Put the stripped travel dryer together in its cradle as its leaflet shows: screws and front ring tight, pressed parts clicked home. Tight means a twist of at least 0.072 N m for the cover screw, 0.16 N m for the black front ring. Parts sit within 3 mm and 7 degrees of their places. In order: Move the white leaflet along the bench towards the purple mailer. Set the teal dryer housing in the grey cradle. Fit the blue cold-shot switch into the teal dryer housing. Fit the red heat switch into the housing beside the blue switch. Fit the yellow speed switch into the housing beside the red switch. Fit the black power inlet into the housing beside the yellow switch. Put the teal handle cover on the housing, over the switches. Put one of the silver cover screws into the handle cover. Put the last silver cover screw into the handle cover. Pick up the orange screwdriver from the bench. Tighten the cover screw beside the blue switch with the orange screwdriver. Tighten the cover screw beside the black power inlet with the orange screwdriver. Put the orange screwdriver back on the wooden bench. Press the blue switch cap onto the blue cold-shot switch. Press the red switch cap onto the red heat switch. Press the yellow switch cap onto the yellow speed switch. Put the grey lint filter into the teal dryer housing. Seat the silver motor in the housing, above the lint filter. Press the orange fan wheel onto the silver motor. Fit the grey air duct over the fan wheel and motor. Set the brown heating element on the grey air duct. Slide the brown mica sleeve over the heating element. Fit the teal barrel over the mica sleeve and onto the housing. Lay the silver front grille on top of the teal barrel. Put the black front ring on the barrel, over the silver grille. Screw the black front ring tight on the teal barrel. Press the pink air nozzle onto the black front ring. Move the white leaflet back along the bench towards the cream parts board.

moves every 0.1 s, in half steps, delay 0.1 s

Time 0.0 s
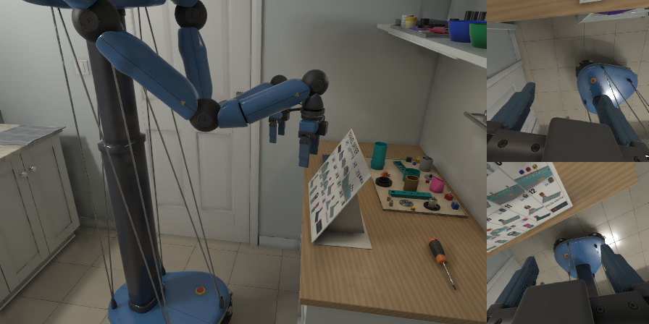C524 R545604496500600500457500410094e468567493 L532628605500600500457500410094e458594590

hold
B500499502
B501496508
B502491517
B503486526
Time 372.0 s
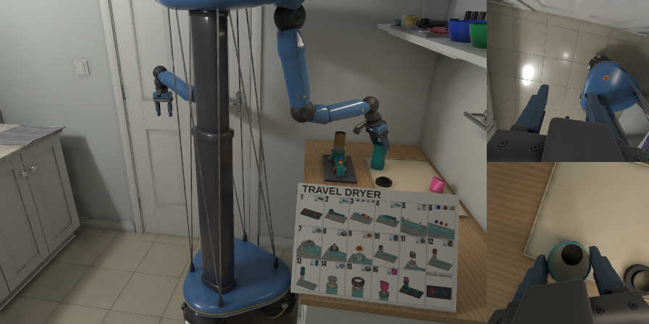C524 R657647629541590515533500406058e556594597 L387636716500600500599500483056e447596666

R500500498500500500490
R500500500500500500490
R500500500500500500490
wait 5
R500478500
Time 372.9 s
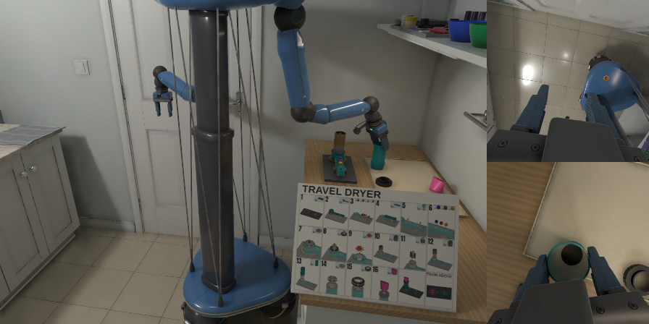C524 R657647628541590515533500406058e556594597 L387636716500600500599500483056e447596666

R493454503
R475430508500498498500
R454410513500494498500
R437400519501490496500
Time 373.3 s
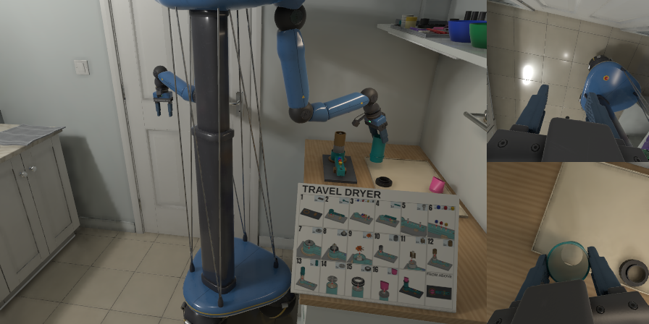C524 R651633630542589516535500406058e552595596 L388636716500600500599500483056e447596666

R428396522503488494500
R422398525503484494500
R415404526503482494500
R407420531505480495500
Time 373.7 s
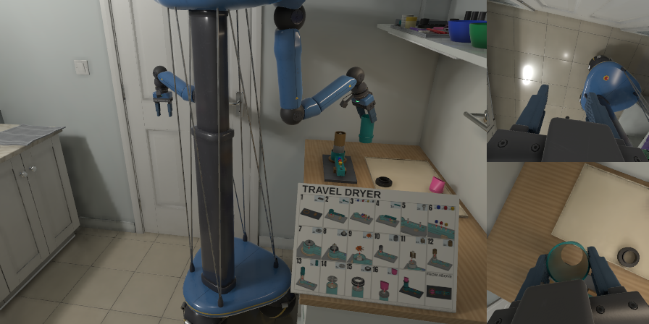C524 R634610635544587522545500411058e543596594 L387636716500600500599500483056e447596666

R400440532505478495500
R405470530505482495500
R415498526505486497500
R443520518502490498500
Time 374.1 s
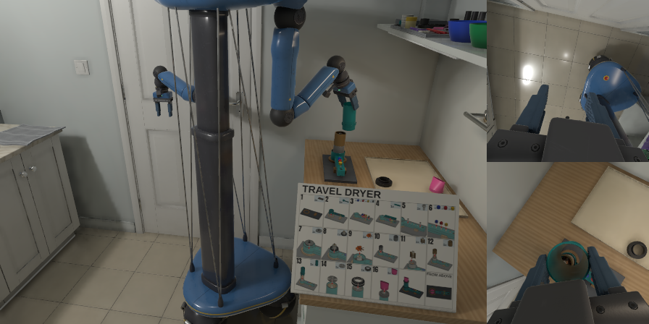C524 R616603641544584530555500417058e534596590 L387636716500600500599500483056e447596666

R470528510
R489520504502498500500
hold
hold
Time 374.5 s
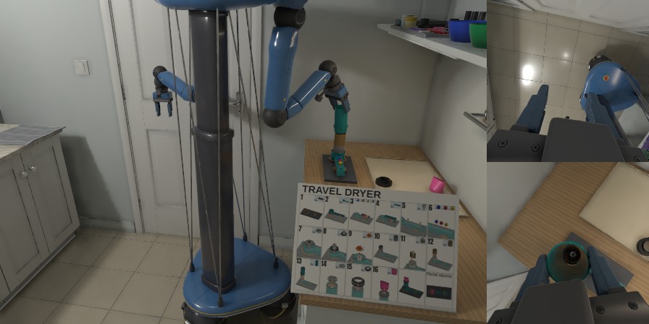C524 R610607643544584532558501419058e526595584 L387636716500600500599500483056e447596666

hold
R498504500
R498510500
R500510500
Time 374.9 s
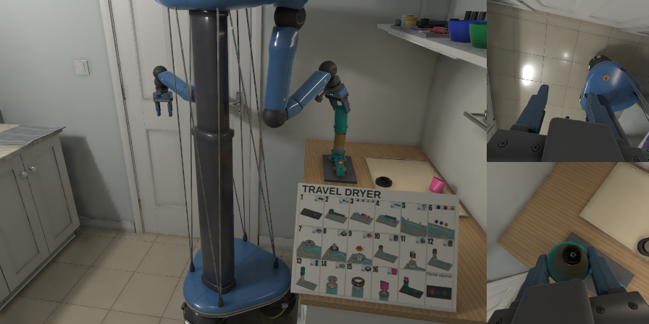C524 R610608643544584532558501419058e526595584 L387636716500600500599500483056e447596666

R504506501
R504504501
R504504503498500502500
R509504507492500511500
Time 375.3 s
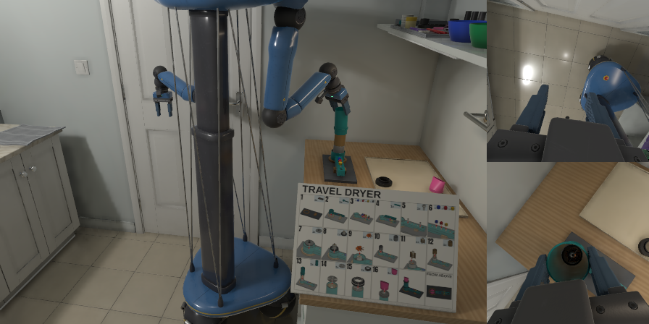C524 R610609643543584532558501419058e526595584 L387636716500600500599500483056e447596666

R516504513487500518500
R513502510490500515500
hold
R500498500
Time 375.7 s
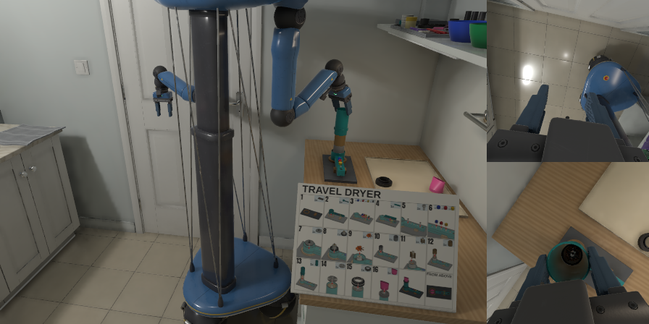C524 R613610645535590526558501419058e535596590 L388636716500600500599500483056e447596666

hold
hold
hold
R500518500
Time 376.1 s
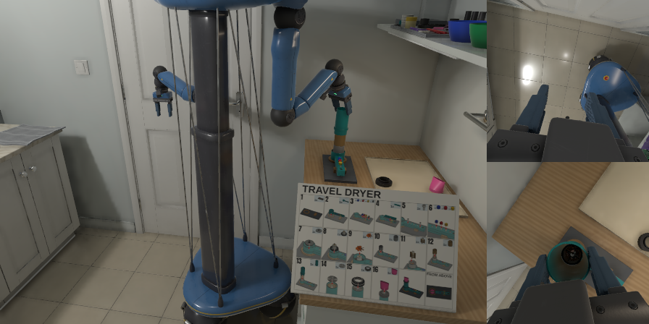C524 R612610645535590526558501419058e535596590 L387636716500600501599500483056e447596666

R502536500
R502542500
R500540498
R498536498
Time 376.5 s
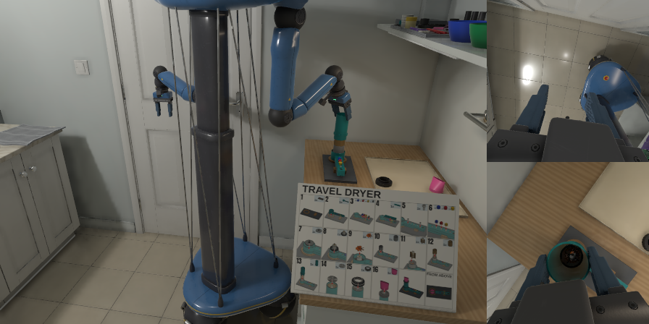C524 R613619645535590526558501419058e532596587 L387636716500600500599500483056e447596666

R498528500
R500518500
R500512500
R500508500
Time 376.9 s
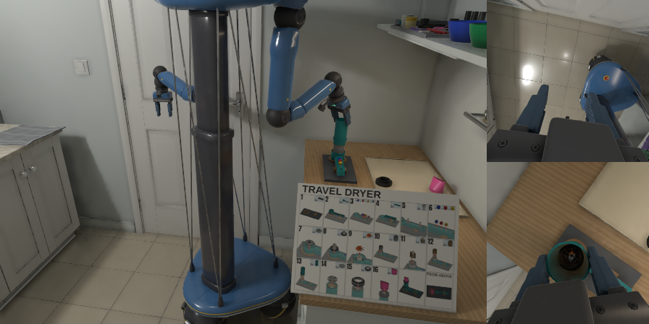C524 R613624645535590526558501419058e530596586 L387636716500600500599500483056e447596666

R500504500
R500504500
R500504500
R500502500
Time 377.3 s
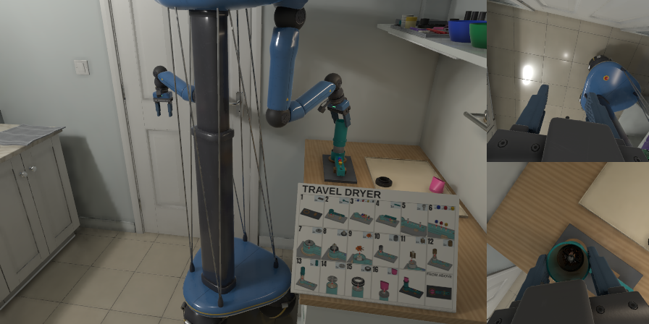C524 R613625645535590526558501419058e530596586 L387636716500600500599500483056e447596666

hold
hold
R498512500
R498522498
R498526498
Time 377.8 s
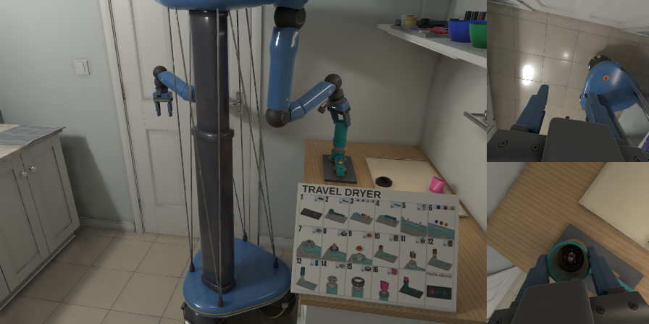C524 R613627645535590526558501419058e529596586 L387636716500600500599500483056e447596666

R498524500
R500518500
R500512500
R500506500
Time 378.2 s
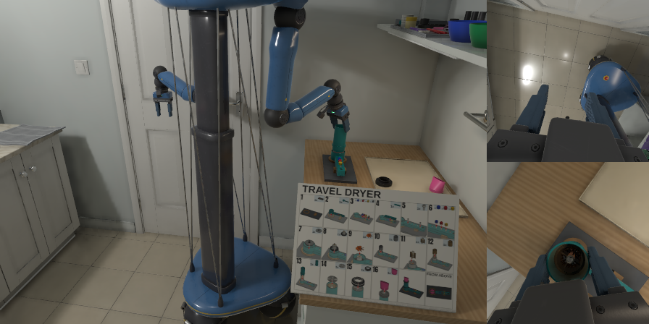C524 R613631645535590526558501419058e528596585 L387636716500600500599500483056e447596666

R500504500
R500506500
R500506500
hold
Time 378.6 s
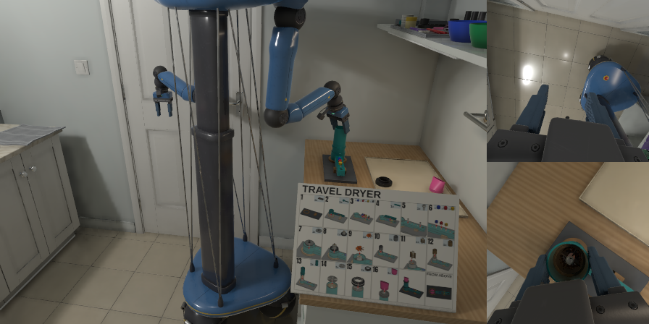C524 R613633645535590526558501419058e528596585 L387636716500600500599500483056e447596666

R500500500
hold
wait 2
R500504500
R500508500
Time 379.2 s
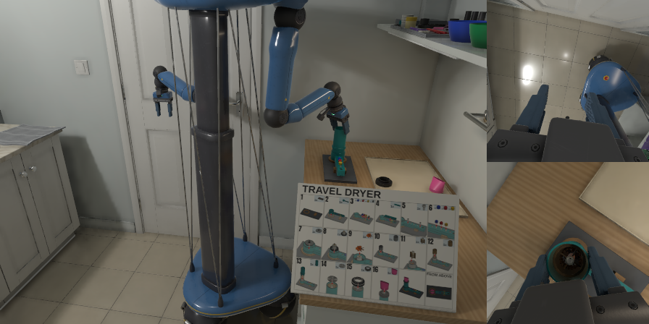C524 R613634645535590526558501419058e528596585 L387636716500600500599500483056e447596666

R500510500
R498512500
R500516500
R500518500
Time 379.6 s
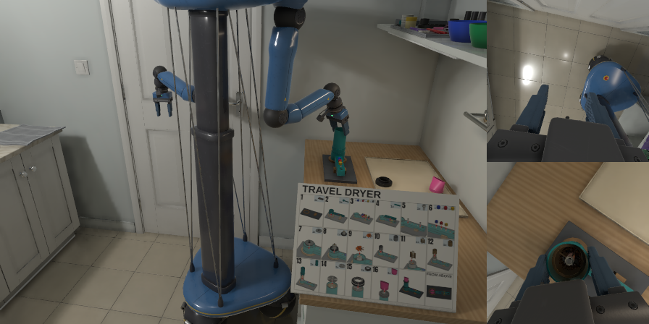C524 R613636645536590526558501419058e527595584 L387636716500600501599500483056e447596666

R500516500
R500516500
R500520500
R500524500
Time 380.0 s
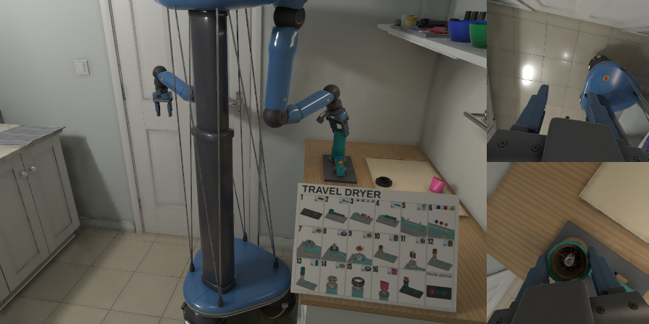C524 R613637645536589526558501419058e527595584 L387636716500600501599500483056e447596666

R500528500
R502526500
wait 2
R500508498
R500498498
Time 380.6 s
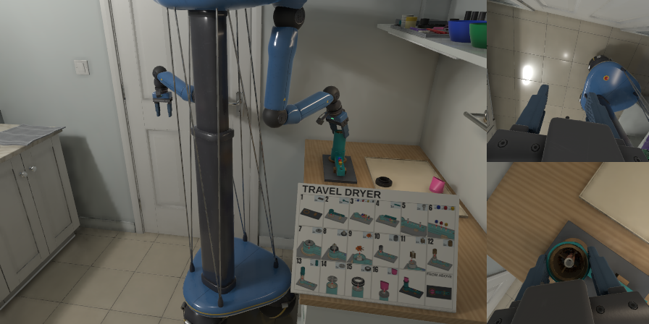C524 R613638645536589527558501419058e527595584 L387636716500600501599500483056e447596666

R500494500
R498492500
hold
hold
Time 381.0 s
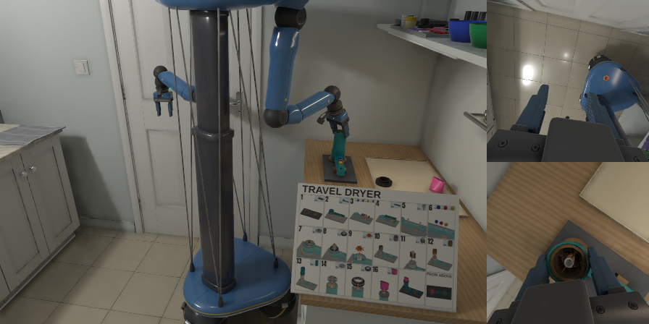C524 R613638645535590526558501419058e527596584 L388636716500600500599500483056e447596666

hold
hold
hold
R500502500
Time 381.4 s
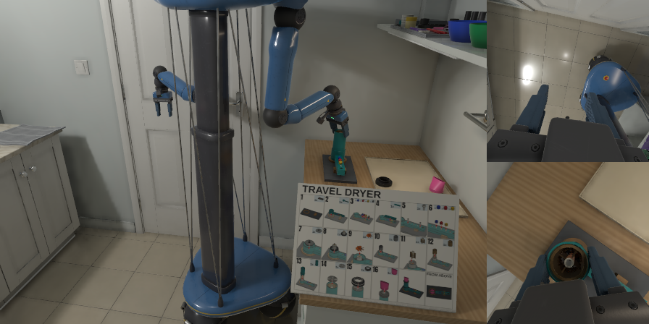C524 R613637645536590526558501419058e527595584 L387636716500600500599500483056e447596666

R498504500500500502510
R498502500500500500508
hold
hold
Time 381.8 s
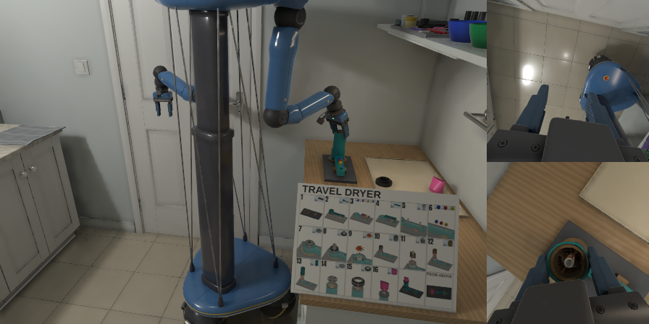C524 R613638645536589527558501419058e527595584 L387636716500600500599500483056e447596666

hold
hold
hold
hold
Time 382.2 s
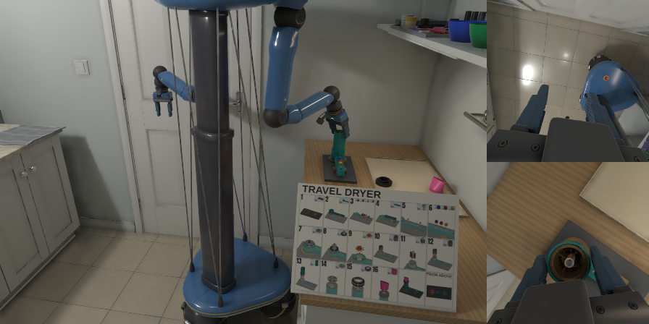C524 R613638645535590526558501419066e527595584 L387636716500600500599500483056e447596666

hold
R500472500
R501444496
R506444487500504502500
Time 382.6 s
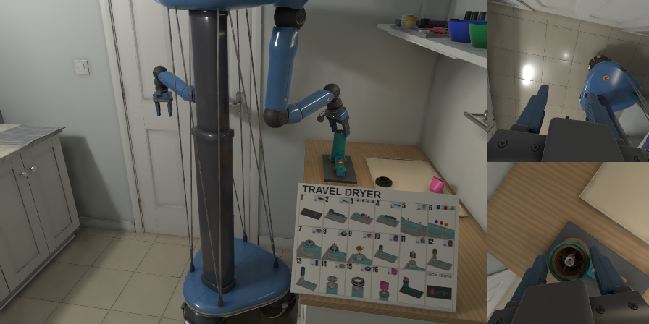C524 R613632645535590526558501419066e528596585 L387636716500600500599500483056e447596666

R514456474497508504500
R528478446497518504500
R542498417497530506462
R552514396495540507500
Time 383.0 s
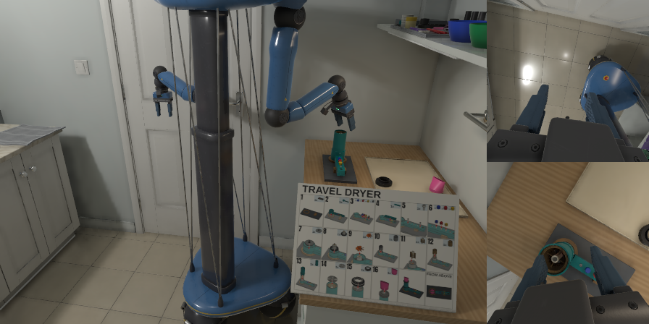C524 R619626633536591520547501412066e529596587 L387636716500600500599500483056e447596666

R556524383495550509500
R554532379497558510500
R554536379497562510500
R552540380497564510500
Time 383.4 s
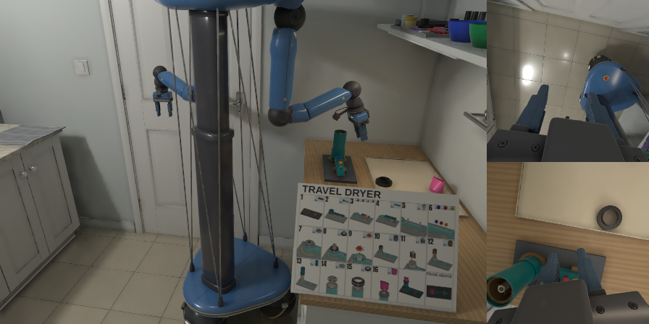C524 R631633607533594504507502400028e535596591 L387636716500600500599500483056e447596666

R550544382499564510500
R547550384501564510500
R547552386501564510500
R545554387503560510500
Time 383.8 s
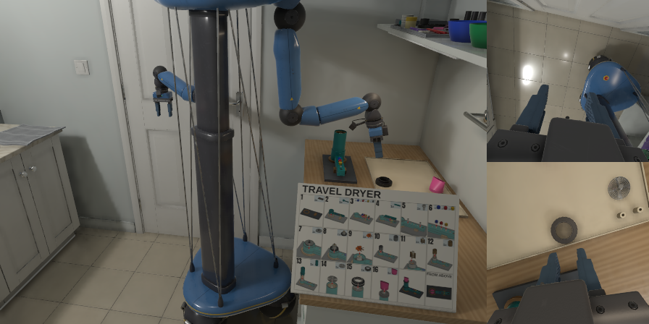C524 R640642585525596492465501406028e544596592 L387636716500600500599500483056e447596666

R545558389503556508500
R546560394503550507500
R543560397503542505500
R537554410504532503500
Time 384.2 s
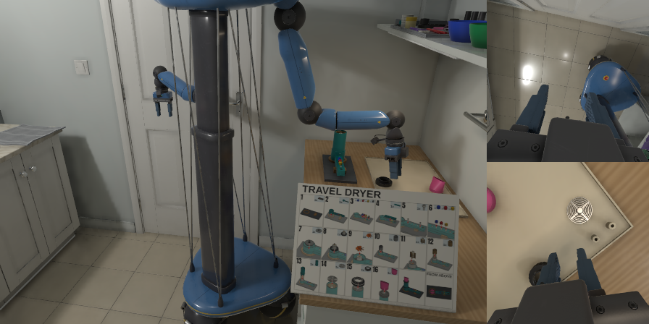C524 R650655561514598487431500428028e561593587 L387636716500600500599500483056e447596666

R533548426502522502500
R524538449500514500500
R513528470500508500500
R504516488
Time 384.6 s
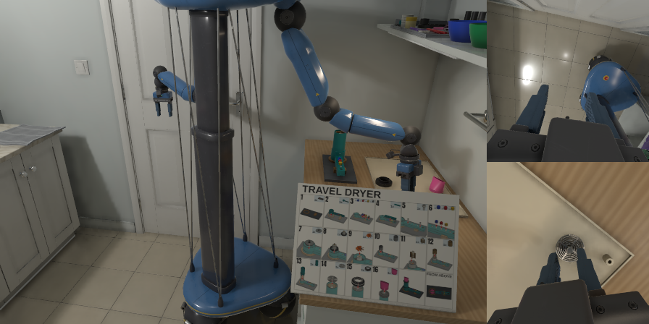C524 R656665546510599487421500439028e576587579 L388636716500600501599500483056e447596666

R502504498
hold
hold
R500510500
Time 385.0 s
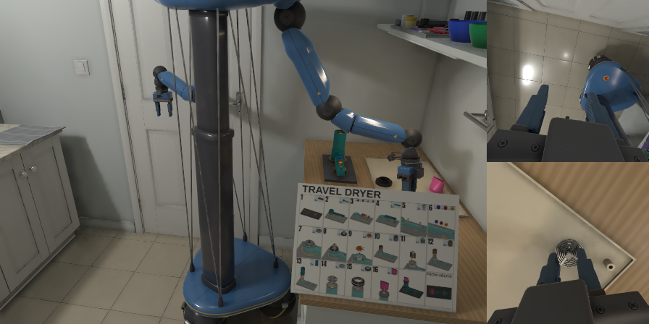C524 R656666545510599486420500440028e578586578 L387636716500600500599500483056e447596666

R500520500
R500522500
R500520500
R500514500
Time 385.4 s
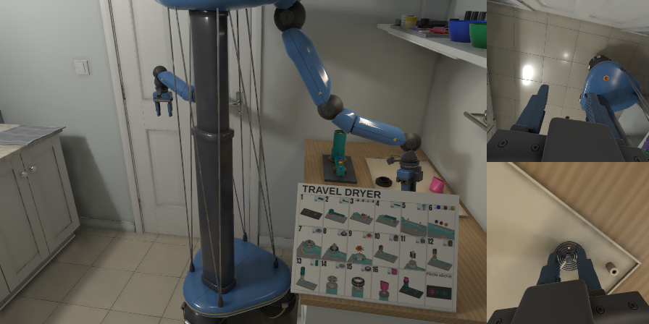C524 R656671545510599486420500440028e579585578 L387636716500600500599500483056e447596666

R500508500
R500504500
hold
hold
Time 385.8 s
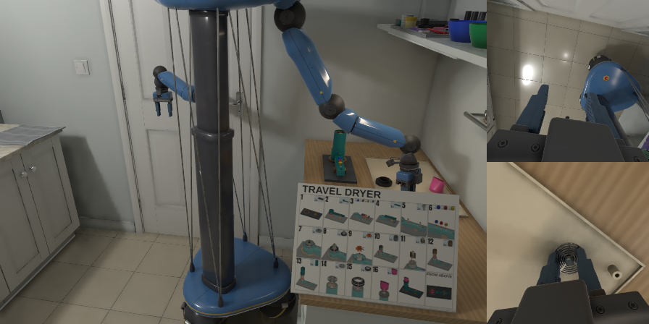C524 R656672545510599486420500440028e580585577 L387636716500600500599500483056e447596666

R500500500500500500472
hold
hold
hold
hold
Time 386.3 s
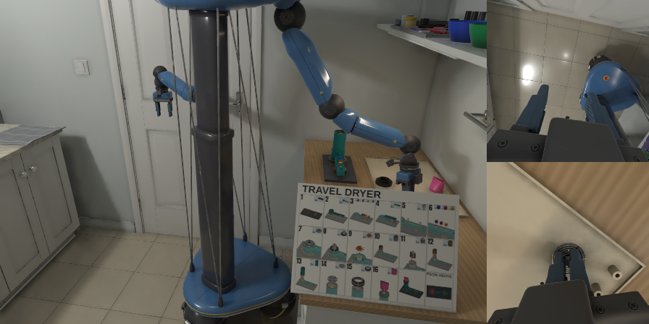C524 R656672545510599486420500440010e580585577 L387636716500600500599500483056e447596666

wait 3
R497480504
R494460513500496500500
R482448538500490500500
R471444562498484498500
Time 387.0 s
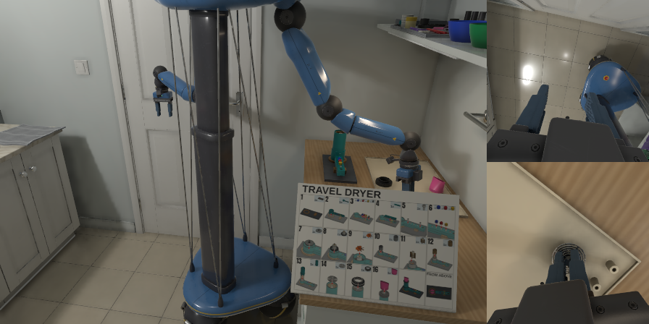C524 R655666548511599486422500438010e574588580 L388636716500600501599500483056e447596666

R462440581498474498500
R458438595498464500500
R457440601498456500500
R457442603498452498500
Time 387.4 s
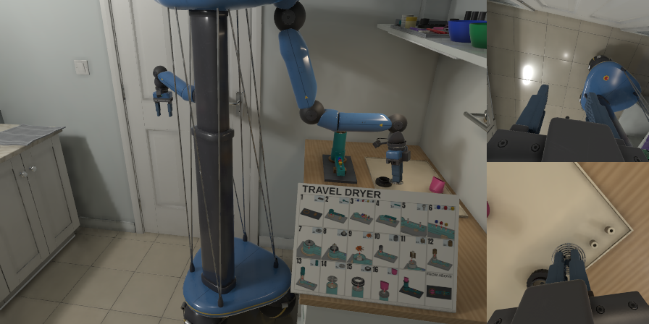C524 R647653566515598487437500422010e557594588 L387636716500600500599500483056e447596666

R456444605500446498500
R454446606500442498500
R454448606499440496500
R454452608501438496500
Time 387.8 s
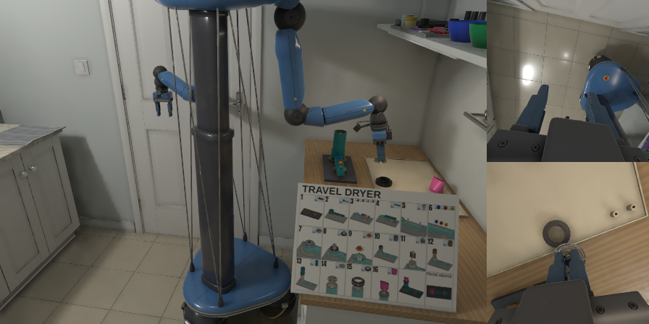C524 R637640589522597494474500403010e544596592 L387636716500600500599500483056e447596666

R453456610501438496500
R453458612501438496500
R451464614503440496500
R449470614505444497500
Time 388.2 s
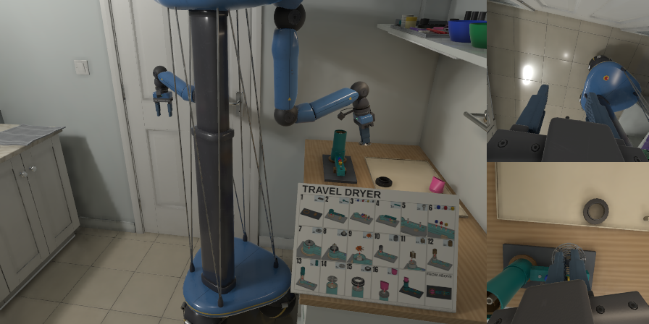C524 R627630614526596504520499402010e537596591 L387636716500600500599500483056e447596666

R451478612502450498500
R452486606502458498500
R460498591502470498500
R469508570502480500500
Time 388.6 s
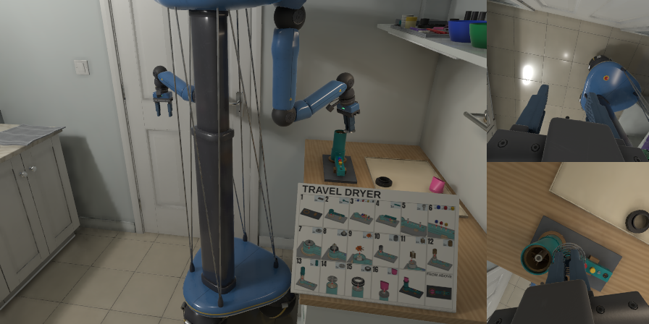C524 R616626637525596514552499415010e536596591 L387636716500600500599500483056e447596666

R481516544502488500500
R491518519502494500500
R495512505
R498504502
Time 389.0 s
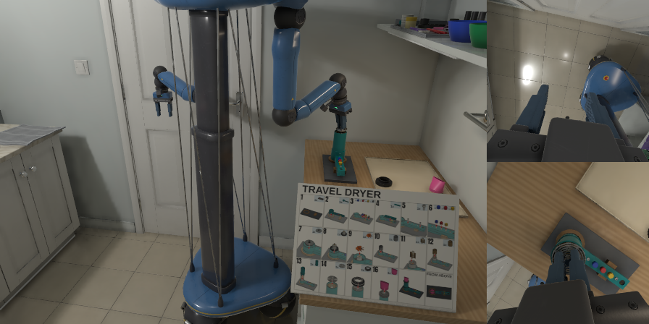C524 R613630645524596517558500419010e536596591 L387636716500600500599500483056e447596666

hold
hold
R500506500
R500510500500498500500
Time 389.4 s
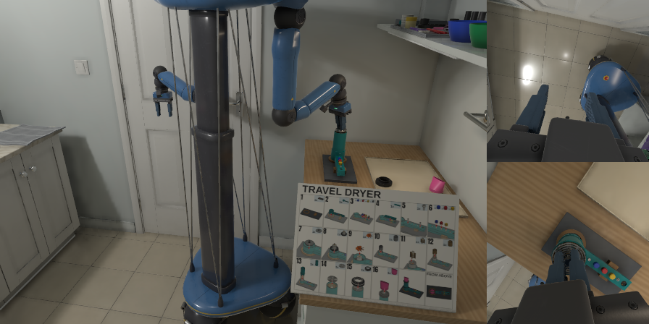C524 R613630645524596517558500419010e536596591 L387636716500600500599500483056e447596666

R498508498
R496504497
R496504497
R498506500500500502500
